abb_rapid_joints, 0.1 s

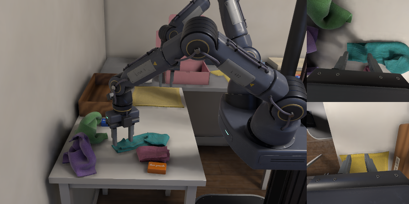R joints 11 21 18 115 -34 53 -61, 399 -212 910, 0 0 -100, 100 -1 0, 36. L joints -9 59 4 75 -29 54 -30, 568 91 803, 0 0 -100, -87 -49 0, 52. Torso joints 481. Base. Camera 489 971 1371, -3 -91 -42, -100 2 3
T_ROB_R: MoveAbsJ [10.8,20.6,18.1,114.8,-33.8,52.7,-60.6], vmax, fine, tool0;
T_ROB_R: g_MoveTo 36.0;
T_ROB_L: MoveAbsJ [-9.0,59.2,4.2,74.7,-29.5,53.9,-30.2], vmax, fine, tool0;
T_ROB_L: g_MoveTo 51.9;
Set_torso [481.3];
Set_base [0.0,0.0,0.0];

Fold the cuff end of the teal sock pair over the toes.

T_ROB_L: MoveAbsJ [-8.9,59.8,4.1,74.8,-29.7,53.1,-30.1], vmax, fine, tool0;
Set_base [-0.2,-0.2,0.0];
